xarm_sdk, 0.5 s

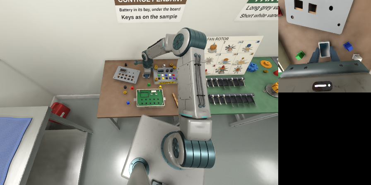R 548 308 21, 1 0 -100, 93 36 1, 33. Base. Camera -15 172 785, 45 16 -88, 33 -94 0
arm.set_servo_cartesian([548.2, 308.2, 20.9, 179.6, 0.0, 111.3])
arm.set_gripper_position(255)
base.move(0.0, 0.0, 0.0)

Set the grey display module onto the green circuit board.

arm.set_servo_cartesian([502.6, 296.6, 89.9, 180.0, -0.1, 111.4])
arm.set_gripper_position(210)
